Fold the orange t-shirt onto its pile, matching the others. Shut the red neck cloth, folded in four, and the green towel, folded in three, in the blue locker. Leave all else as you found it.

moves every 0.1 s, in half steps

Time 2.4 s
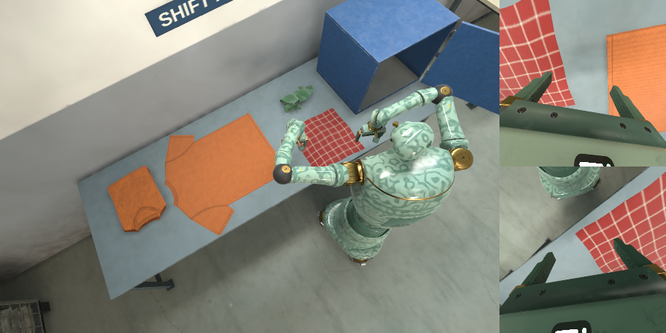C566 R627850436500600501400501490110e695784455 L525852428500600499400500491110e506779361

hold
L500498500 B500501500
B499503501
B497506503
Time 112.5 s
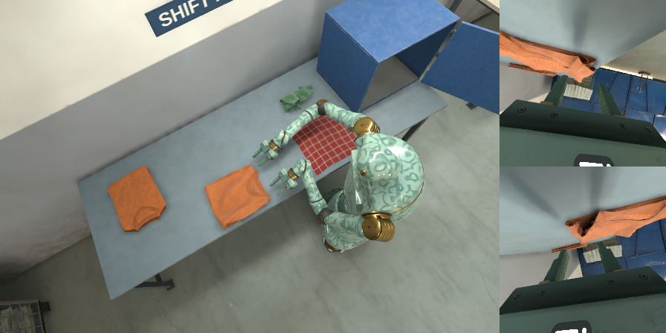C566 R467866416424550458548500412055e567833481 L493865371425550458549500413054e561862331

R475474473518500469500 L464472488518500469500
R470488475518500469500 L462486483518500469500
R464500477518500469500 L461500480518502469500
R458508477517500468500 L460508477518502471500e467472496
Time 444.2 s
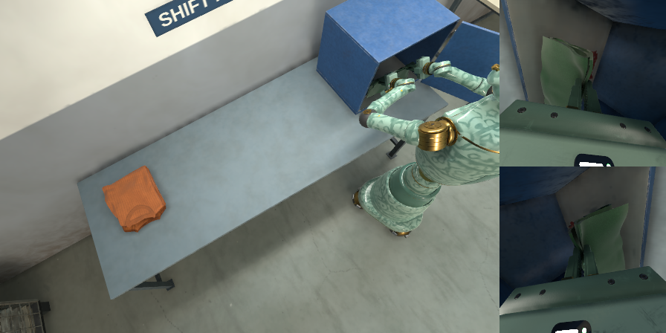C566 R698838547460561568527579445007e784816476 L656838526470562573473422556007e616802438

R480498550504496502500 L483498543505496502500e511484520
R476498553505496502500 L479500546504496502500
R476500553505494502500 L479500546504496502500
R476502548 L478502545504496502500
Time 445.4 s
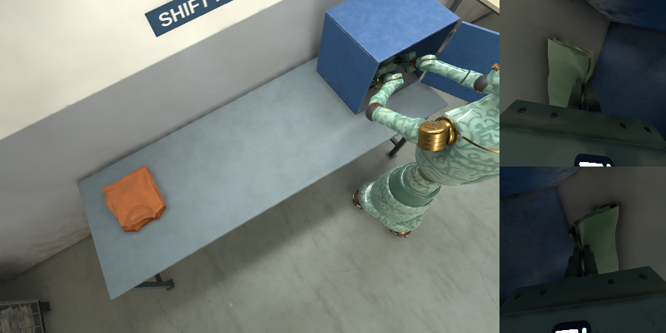C566 R689848567456559567528581448007e769809484 L647848544466559574471419552007e625799446

R528518449495500498500 L527518451495500498500
R527522451495500498500 L526520452495500498500
R525528454495500498500 L526528452493500497500
R520536461492500494500 L521536459491500496500
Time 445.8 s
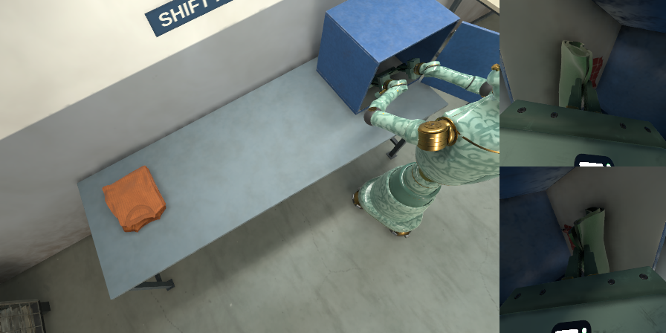C566 R694853557457562565530578445007e777814479 L653853534468563571470422555007e623803442

R517544468490500493500 L517544468489500495500
R513552475490500493500 L513552477490500493500
R510556483489500495500 L510554483490500493500
R505554489489498495500 L506552487489500495500
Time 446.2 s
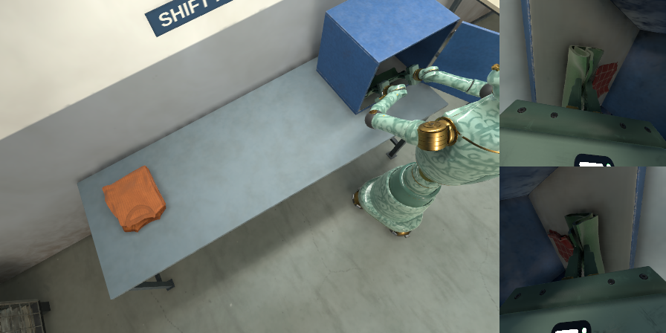C566 R697863552460569560533572439007e778817477 L656863529470569566467428561007e625807440

R503548493492498494500 L504548491491500496500
R502536495495500496500 L502538495495500496500
R502524496496500498500 L501524498497500497500
R501512498496500498500 L501510498
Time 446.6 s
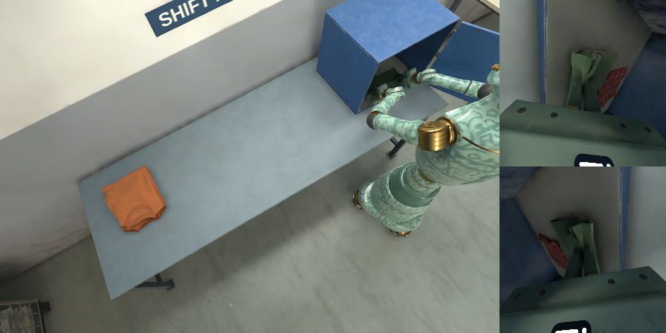C566 R698872551461572557535569437007e776817476 L656871528472572563465431564006e627809440

hold
hold
L498506499
R500498500 L498504499
R500490500500500500500 L500496500e498494505
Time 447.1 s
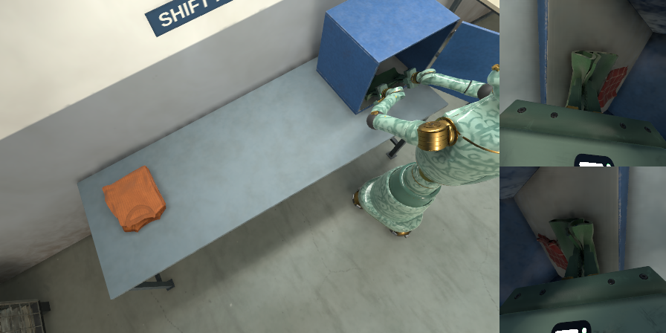C566 R698872550462573557535568436007e776817476 L656871527472572563465431564006e627809440

R499478502 L500484500e493490506
R499460506502500501500 L498464504500498500500e489488506
R499442508504500502500 L497446507501498503500e486484507
R496436509504500502500 L493438510503498503500
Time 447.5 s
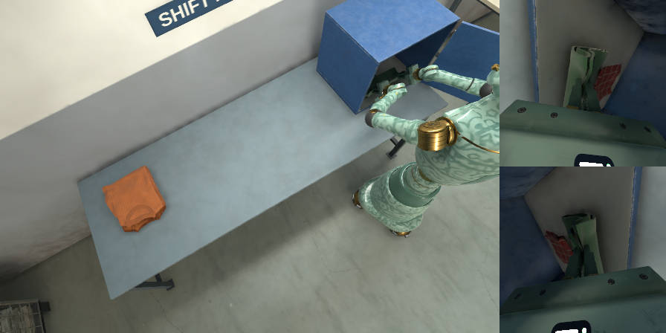C566 R697862552461571558535570437007e778816478 L656863528471572563465431563007e625806441

R491436516505500502500 L491438516505500502500
R485436528507500503500 L485438528505500502500
R480440539507500503500 L478440538505500502500
R475450546507500503500 L475448546507500503500
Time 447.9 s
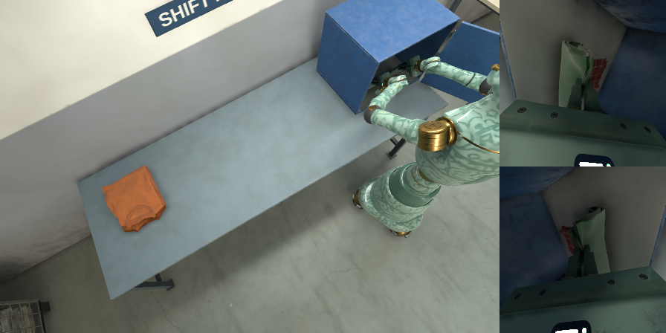C566 R695851557459568561533573440007e776812482 L653852534470569566466428560007e623802443

R471458549506500505500 L471458550506500505500
R472466551505500502500 L470468552506500505500
R472472553505500502500 L471474555505500502500
R471480555505500502500 L469480554505498502500e515472524
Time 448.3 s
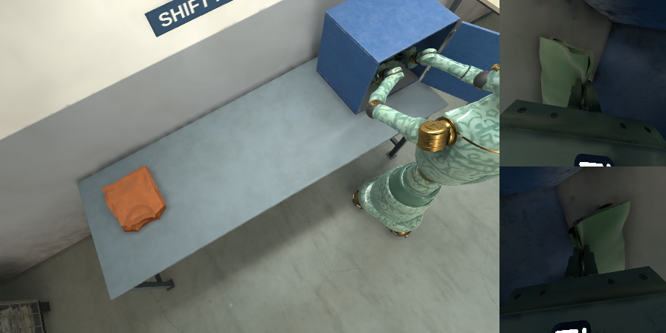C566 R688843568458565563532576443007e767806487 L647845545468565569469424557007e624796448

R472486553505500502500 L471486550505500502500
R477490540 L477492540
R486494527504502502500 L486494527504500502500
R494498513 L492496512
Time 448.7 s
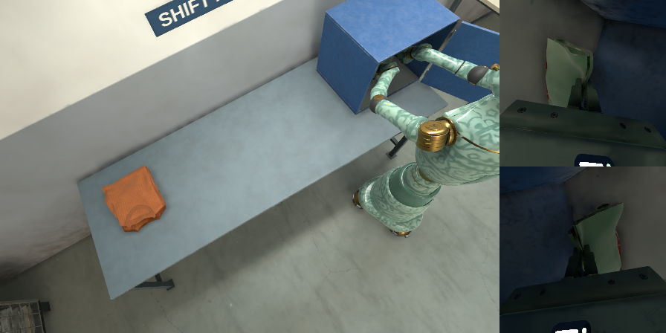C566 R683842578457562565530578445007e757799490 L641843555467563570470422555007e628792452

R498498504
hold
hold
hold
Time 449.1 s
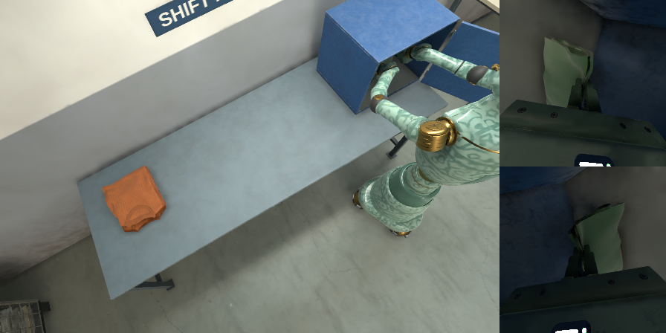C566 R683841578457562565530578445007e756798490 L641842555467563570470422555007e628792452

hold
R503500499
hold
hold
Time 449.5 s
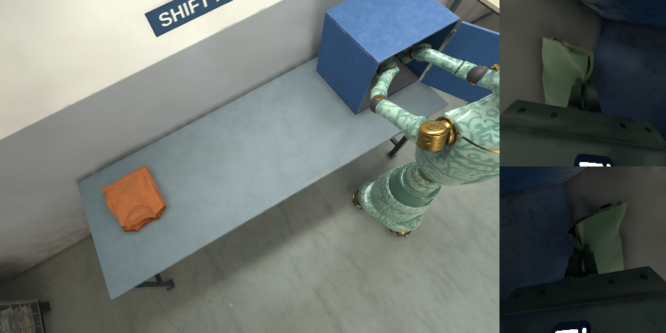C566 R683842578457562565530578445007e756799490 L641843555467563570470422555007e628792452

hold
hold
hold
hold
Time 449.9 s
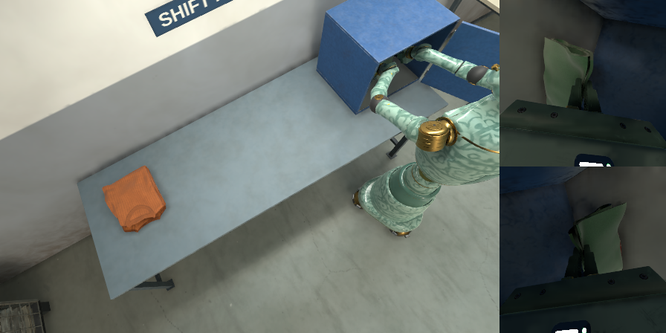C566 R683842578457562565530578445007e756799490 L641843555467563570470422555007e628792452

hold
hold
hold
hold
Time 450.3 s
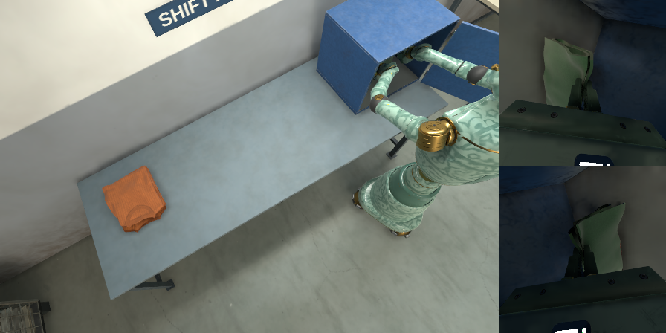C566 R683842578457562565530578445007e756799490 L641843555467563570470422555007e628792452

hold
hold
hold
hold
R500504500 L500504500
